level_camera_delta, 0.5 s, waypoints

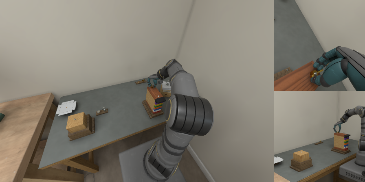R 108 425 495, 1 100 -1, -67 1 74, 18, tips 9 24 105, 20 53 106, 6 55 105. Base. Camera 631, 0 69 72, 100 0 0

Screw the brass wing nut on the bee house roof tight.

R498500504500636500485t508503499i500500499m499495499 B500500500
